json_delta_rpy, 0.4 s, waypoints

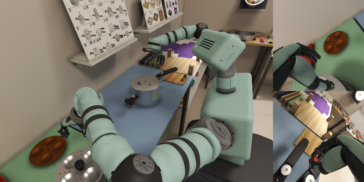R 496 -349 206, 1 0 -100, -20 -98 0, 8, tips 12 28 104, 20 48 105, 5 49 105. L 542 384 217, 0 0 -100, -91 -41 0, 59, tips 12 -4 104, 18 -75 105, 3 -76 105. Base. Camera 113 611 685, 44 -70 -56, -87 -49 -5

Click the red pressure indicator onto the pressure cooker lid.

{"right": {"position": {"x": -3.3, "y": 139.6, "z": 15.1}, "rotation": {"roll": 0.2, "pitch": 0.7, "yaw": -1.1}, "grip": 0.00, "thumb": {"thumb_x": 0.6, "thumb_y": 9.5, "thumb_z": -2.6}, "index": {"index_x": -1.2, "index_y": -5.6, "index_z": -1.9}, "middle": {"middle_x": 0.6, "middle_y": -3.2, "middle_z": -0.9}}, "left": {"position": {"x": 0.0, "y": 0.7, "z": -0.2}, "grip": 0.74, "thumb": {"thumb_x": -0.1, "thumb_y": 0.3, "thumb_z": 0.0}, "index": {"index_x": 0.0, "index_y": -0.2, "index_z": 0.0}, "middle": {"middle_x": 0.0, "middle_y": -0.2, "middle_z": 0.0}}, "base": {"forward": -0.1, "left": 0.0, "turn_left": 0.0}}
